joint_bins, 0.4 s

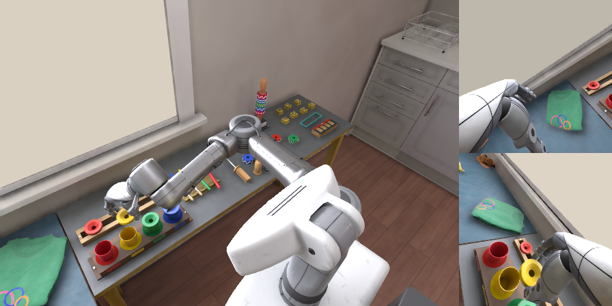R joints 79 34 -74 118 47 -78 75, 591 72 138, 1 0 -100, 89 46 1, 52, tips 13 14 134, 26 83 135, 7 82 135, -10 45 64. L joints 39 85 -3 124 81 -93 45, 548 423 338, 0 0 -100, -100 0 0, 104, tips 9 10 133, 25 -112 135, 7 -113 135, -11 -113 131. Torso joints 627. Base. Camera 21 223 895, 49 -53 -69, -71 -70 3

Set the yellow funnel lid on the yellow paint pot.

122 122 121 130 120 137 120 91 128 128 128 128 128 128 128 128 128 128 128 128 128 128 128 128 128 128 128 255 128 128 128 128 128 128 128 128 128 128 128 128 128 128 128 128
